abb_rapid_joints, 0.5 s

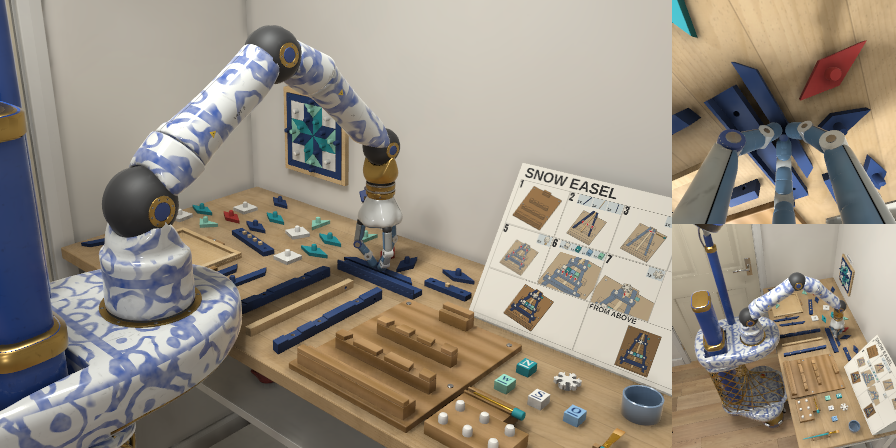R joints -3 50 -8 86 9 44 49, 596 -19 24, 1 0 -100, 54 -84 0, 8, tips 0 -12 146, 10 5 147, -11 6 146. Torso joints 533. Base. Camera -516 -963 696, 67 64 -37, 69 -72 0
MoveAbsJ [-3.2,50.3,-8.0,85.7,9.1,44.0,49.0], vmax, fine, tool0;
g_MoveTo 7.9;
Set_thumb [0.0,-11.6,146.1];
Set_index [9.7,5.3,146.5];
Set_middle [-11.4,6.4,146.3];
Set_torso [533.0];
Set_base [0.0,0.0,0.0];

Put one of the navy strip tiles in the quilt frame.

MoveAbsJ [-3.4,47.9,-8.3,86.0,8.8,46.1,49.1], vmax, fine, tool0;
g_MoveTo 0.0;
Set_thumb [0.0,-7.7,143.9];
Set_index [3.1,2.5,143.1];
Set_middle [-5.6,2.7,142.9];
